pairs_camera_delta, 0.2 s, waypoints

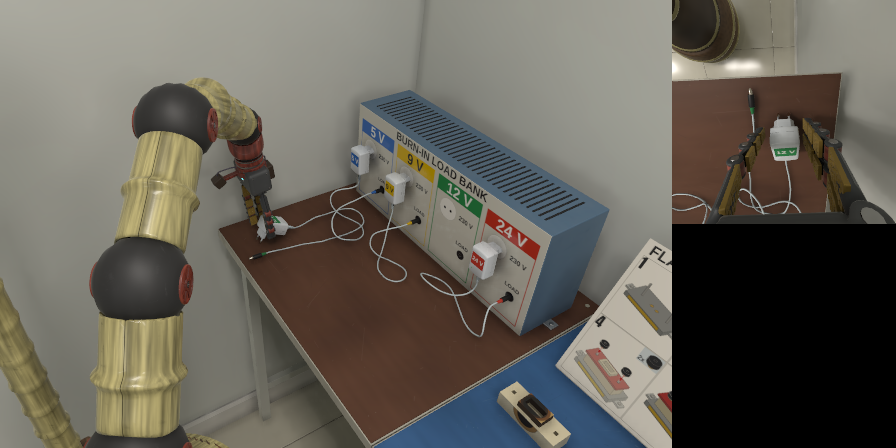R -176 -2 1352, 8 74 66, -52 -54 66, 61. Base. Camera 883, 1 -79 -62

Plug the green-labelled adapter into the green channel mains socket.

position x=-1 y=-2 z=-2 rotation rx=+0.3 ry=+0.1 rz=-0.2 grip=-31 | base forward=+0 left=-1 turn_left=+0.0
